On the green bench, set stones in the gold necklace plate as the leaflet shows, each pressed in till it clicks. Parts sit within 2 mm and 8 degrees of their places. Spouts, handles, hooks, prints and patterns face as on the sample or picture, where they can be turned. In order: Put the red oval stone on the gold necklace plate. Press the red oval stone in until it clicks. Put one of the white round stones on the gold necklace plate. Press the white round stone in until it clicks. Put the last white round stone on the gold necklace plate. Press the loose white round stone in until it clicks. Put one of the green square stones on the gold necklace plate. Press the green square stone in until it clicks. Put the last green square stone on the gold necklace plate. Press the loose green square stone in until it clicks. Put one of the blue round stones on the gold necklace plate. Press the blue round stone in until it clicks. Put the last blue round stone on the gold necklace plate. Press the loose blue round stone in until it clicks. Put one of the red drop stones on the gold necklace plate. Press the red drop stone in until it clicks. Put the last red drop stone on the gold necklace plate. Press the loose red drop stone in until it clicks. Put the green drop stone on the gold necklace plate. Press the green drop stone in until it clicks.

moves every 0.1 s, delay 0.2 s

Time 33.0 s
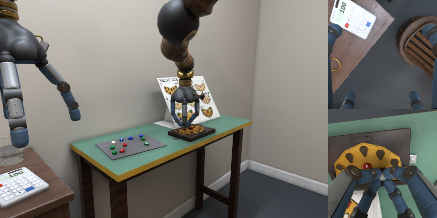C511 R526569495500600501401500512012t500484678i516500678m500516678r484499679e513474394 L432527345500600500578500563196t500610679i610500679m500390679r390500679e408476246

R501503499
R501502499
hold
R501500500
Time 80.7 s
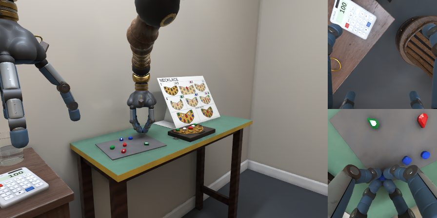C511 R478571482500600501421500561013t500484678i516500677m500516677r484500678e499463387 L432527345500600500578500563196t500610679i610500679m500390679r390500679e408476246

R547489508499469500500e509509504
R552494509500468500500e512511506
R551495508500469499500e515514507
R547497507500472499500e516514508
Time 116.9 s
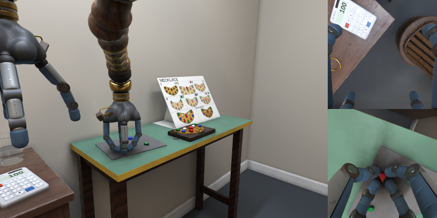C511 R463577437500600500470500595022t500479679i521500679m500521679r479500679e487461345 L432527345500600500578500563196t500610679i610500679m500390679r390500679e407476246

hold
hold
Rt500504500i496500500m500495500r504500500
hold
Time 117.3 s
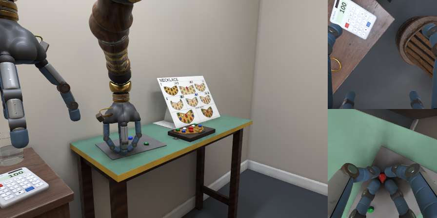C511 R463577437500600500470500595022t500480679i521500679m500521679r479500679e487461346 L432527345500600500578500563196t500610679i610500679m500390679r390500679e408476246

Rt500502500i498500500m500498500r502500500
Rt500504498i495500498m500495498r505500498
Rt500505498i494500497m500494497r507500497
Rr506500497
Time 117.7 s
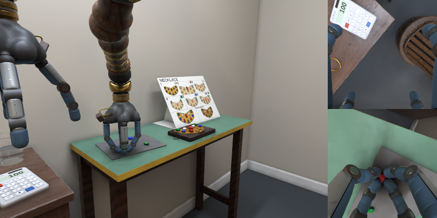C511 R463577437500600500470500595016t500482679i518500679m500518679r482500679e487461346 L432527345500600500578500563196t500610679i610500679m500390679r390500679e408476246

hold
R502501500m500496498
hold
hold
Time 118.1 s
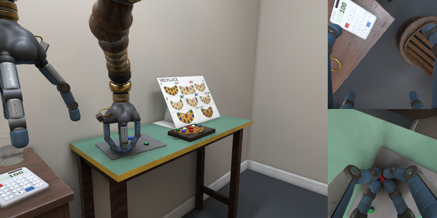C511 R463577437500600500470500595013t500484678i516500678m500516678r484500678e487461346 L432527345500600500578500563196t500610679i610500679m500390679r390500679e408476246

R502496501e498496502
R503491501
R505485503
R509480506500499500500t500503498
R516479512500495500500
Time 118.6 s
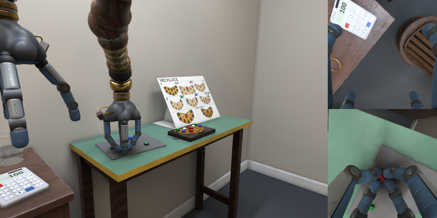C511 R464575437500600500470500595013t500484679i516500678m500516678r484500678e486460346 L431527345500600500578500563196t500610679i610500679m500390679r390500679e408476246

R524481519500491500500e499497512
R532485526500488500500e501501520
R537490531500485500500e505506525
R541495533500483500500e509511529
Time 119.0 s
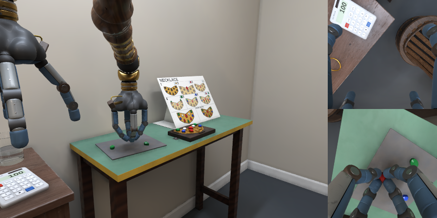C511 R471567444500600500461500592012t500484678i516500678m500516678r484500678e485458347 L432527345500600500578500563196t500610679i610500679m500390679r390500679e408476246

R542497534500481500500e512512531
R541498534500480500500e514513532
R541498534500479500500e516513532
R541498533500478500500e518513533
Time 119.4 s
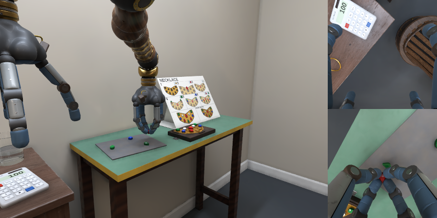C511 R489565459500600500438500578012t500484678i516500678m500516678r484500678e488461358 L432527345500600500578500563196t500610679i610500679m500390679r390500679e407477246

R541498533501477500500e519512533
R542499534501477500500e520510534
R542499534500478500500e522509536
R541498534501479500500e523508536
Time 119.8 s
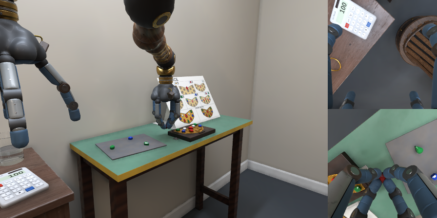C511 R504564472500600500418500557012t500484678i516500678m500516678r484500678e496467372 L432527345500600500578500563196t500610679i610500679m500390679r390500679e408476246

R541498534501480500500e524506535
R541498533501481500500e525504536
R541498533501483500500e526502536
R537498530501486500500e525500534
